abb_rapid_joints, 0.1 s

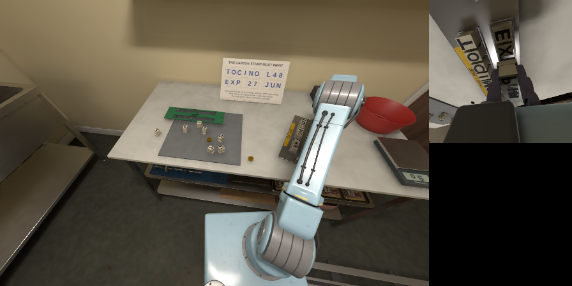R joints 27 53 -16 67 -6 73 -31, 590 -370 883, 0 0 -100, -54 -84 0, 25. Torso joints 468. Base. Camera 16 182 1450, 63 -2 -78, -4 -100 0
MoveAbsJ [27.3,53.0,-15.5,66.7,-6.2,72.9,-30.9], vmax, fine, tool0;
g_MoveTo 24.5;
Set_torso [468.4];
Set_base [0.0,0.0,0.0];

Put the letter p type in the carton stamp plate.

MoveAbsJ [27.4,53.2,-15.3,67.2,-6.0,72.0,-31.1], vmax, fine, tool0;
g_MoveTo 0.0;
Set_base [-0.1,-0.1,0.0];
